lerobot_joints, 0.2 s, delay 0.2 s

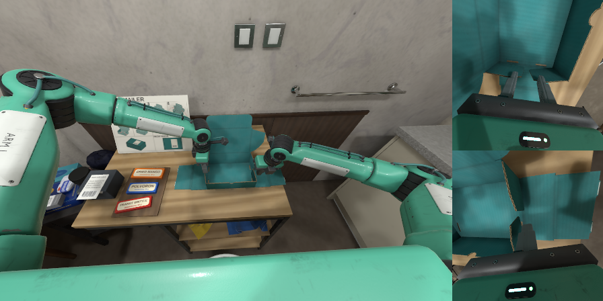R joints 57 50 -76 116 63 -74 60, 515 -181 57, 17 20 -97, 9 -98 -18, 0. L joints 101 20 -124 99 99 -60 -19, 544 66 82, -3 0 -100, -100 5 3, 41. Torso joints 657. Base. Camera 127 -7 647, 67 -3 -74, -5 -100 0
{"right_j1.pos": 57.3, "right_j2.pos": 50.0, "right_j3.pos": -75.9, "right_j4.pos": 116.1, "right_j5.pos": 62.8, "right_j6.pos": -74.4, "right_j7.pos": 59.9, "right_grip.pos": 0, "left_j1.pos": 100.8, "left_j2.pos": 19.7, "left_j3.pos": -123.7, "left_j4.pos": 99.0, "left_j5.pos": 98.6, "left_j6.pos": -59.6, "left_j7.pos": -19.4, "left_grip.pos": 37, "t1.pos": 656.7, "forward.pos": 0.0, "left.pos": 0.0, "turn_left.pos": 0.0}

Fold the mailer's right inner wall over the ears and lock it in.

{"right_j1.pos": 60.6, "right_j2.pos": 52.7, "right_j3.pos": -77.6, "right_j4.pos": 104.9, "right_j5.pos": 70.4, "right_j6.pos": -83.1, "right_j7.pos": 52.3, "right_grip.pos": 0, "left_j1.pos": 99.2, "left_j2.pos": 19.3, "left_j3.pos": -124.2, "left_j4.pos": 97.7, "left_j5.pos": 98.4, "left_j6.pos": -58.9, "left_j7.pos": -20.2, "left_grip.pos": 39, "t1.pos": 654.9, "forward.pos": -0.1, "left.pos": -0.1, "turn_left.pos": 0.0}
